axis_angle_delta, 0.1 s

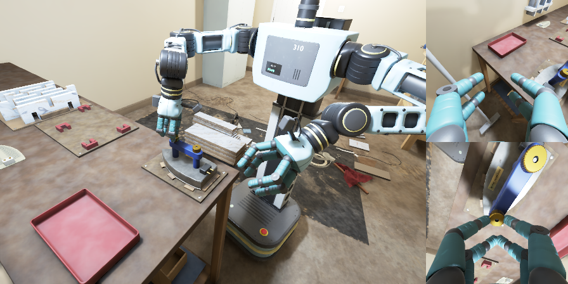R 555 -120 126, 8 -9 -99, 76 65 0, 18, tips 19 -17 129, 19 17 130, -19 5 126, -19 -5 126. L 561 206 179, 72 -40 -57, -49 -87 0, 44, tips 19 30 131, 19 -30 131, -19 -30 131, -19 30 131. Base. Camera 862 370 491, -60 -57 -57, -71 70 5

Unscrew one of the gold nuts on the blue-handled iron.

right position: 0.6 0.9 0.1; rotation: 0.00 0.00 1.00 34.8; gripper: 0.3; thumb: 0.0 2.3 -1.1; index: 0.0 -3.6 -2.2; middle: 0.0 -2.3 -1.5; ring: 0.0 2.3 -1.5
left position: 0.0 0.0 0.0; gripper: 4.4; thumb: 0.0 0.0 0.0; index: 0.0 0.0 0.0; middle: 0.0 0.0 0.0; ring: 0.0 0.1 -0.1
base: 0.0 0.0 0.0
